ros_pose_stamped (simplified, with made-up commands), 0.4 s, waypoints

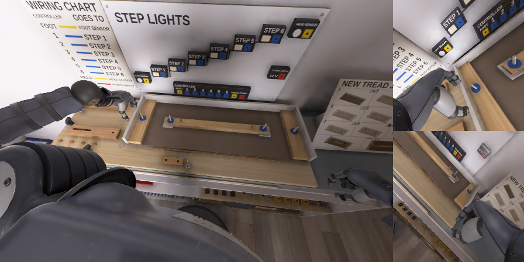R 397 -314 992, 0 0 -100, 84 55 0, 8, tips 15 30 125, 15 63 126, 6 43 74, -10 40 66, -21 39 59. L 372 484 985, 0 0 -100, -94 -34 0, 62, tips 15 -9 124, 24 -85 126, 7 -85 125, -10 -40 66, -21 -39 60. Base. Head 26 56. Camera 114 31 1469, 50 25 -83, 44 -90 0
right_pose: {position: {x: 0.3970, y: -0.3135, z: 0.9924}, orientation: {x: 0.476, y: 0.879, z: 0.000, w: 0.000}}
right_gripper: {position: 0.0079}
right_thumb: {thumb_x: 0.0146, thumb_y: 0.0303, thumb_z: 0.1245}
right_index: {index_x: 0.0154, index_y: 0.0634, index_z: 0.1255}
right_middle: {middle_x: 0.0064, middle_y: 0.0430, middle_z: 0.0739}
right_ring: {ring_x: -0.0096, ring_y: 0.0402, ring_z: 0.0657}
right_little: {little_x: -0.0210, little_y: 0.0391, little_z: 0.0593}
left_pose: {position: {x: 0.3718, y: 0.4839, z: 0.9853}, orientation: {x: -0.818, y: 0.576, z: 0.000, w: 0.000}}
left_gripper: {position: 0.0616}
left_thumb: {thumb_x: 0.0147, thumb_y: -0.0086, thumb_z: 0.1244}
left_index: {index_x: 0.0236, index_y: -0.0851, index_z: 0.1256}
left_middle: {middle_x: 0.0066, middle_y: -0.0852, middle_z: 0.1254}
left_ring: {ring_x: -0.0096, ring_y: -0.0405, ring_z: 0.0660}
left_little: {little_x: -0.0210, little_y: -0.0394, little_z: 0.0595}
base: {forward: 0.0000, left: 0.0000, turn_left: 0.000}
head: {pan: 0.455, tilt: 0.977}

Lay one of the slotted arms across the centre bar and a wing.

right_pose: {position: {x: 0.3967, y: -0.3133, z: 0.9926}, orientation: {x: 0.477, y: 0.879, z: 0.000, w: 0.001}}
right_gripper: {position: 0.0082}
right_thumb: {thumb_x: 0.0146, thumb_y: 0.0304, thumb_z: 0.1245}
right_index: {index_x: 0.0152, index_y: 0.0638, index_z: 0.1255}
right_middle: {middle_x: 0.0063, middle_y: 0.0431, middle_z: 0.0738}
right_ring: {ring_x: -0.0096, ring_y: 0.0402, ring_z: 0.0652}
right_little: {little_x: -0.0212, little_y: 0.0396, little_z: 0.0589}
left_pose: {position: {x: 0.2741, y: 0.5948, z: 0.9753}, orientation: {x: -0.818, y: 0.576, z: 0.000, w: 0.000}}
left_gripper: {position: 0.0618}
left_thumb: {thumb_x: 0.0148, thumb_y: -0.0087, thumb_z: 0.1243}
left_index: {index_x: 0.0236, index_y: -0.0854, index_z: 0.1256}
left_middle: {middle_x: 0.0066, middle_y: -0.0855, middle_z: 0.1254}
left_little: {little_x: -0.0208, little_y: -0.0394, little_z: 0.0597}
head: {pan: 0.452, tilt: 0.978}
